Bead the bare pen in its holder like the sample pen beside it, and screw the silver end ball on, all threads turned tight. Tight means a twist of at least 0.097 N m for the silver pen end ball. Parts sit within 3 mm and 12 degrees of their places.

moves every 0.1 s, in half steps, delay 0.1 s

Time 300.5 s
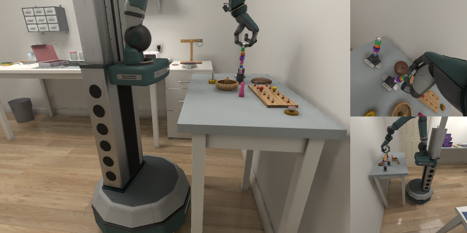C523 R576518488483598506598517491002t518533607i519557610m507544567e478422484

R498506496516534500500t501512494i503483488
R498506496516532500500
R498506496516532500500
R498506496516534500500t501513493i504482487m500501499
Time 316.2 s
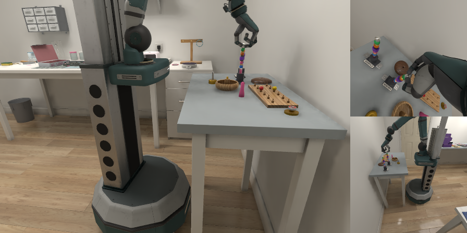C523 R576519488484598507598517489002t516534607i519557608m506545562e478422484

R498502496516532500500t504512493i502488493
R498502498516532500500t504514491i502486491
R498500498516532500500t504516490i503485490
R500500496516532500500t505518489i504483489
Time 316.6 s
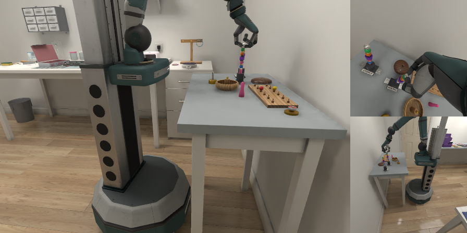C523 R576519488487597523593520468002t516534607i519557608m506545562e477422484

R500500496516532500500t505519488i503482488
R498500496516532500500t505520487i503482487
R498500498514530498500i504482488
R500500498510520499500
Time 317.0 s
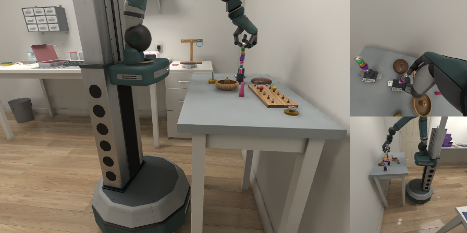C523 R576519488494593536583524450002t516534607i519557608m506545562e476422484

hold
hold
Rt504518489i503485490
Rt502508496i501493496
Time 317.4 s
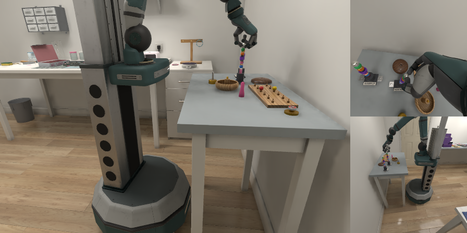C523 R576519488497592539580526446002t516533607i519556608m506545562e475421484

Rt500499500i500501500
Rt500497500i500503500
Rt500495501i499505500
Rt500491500i499510500m500499504
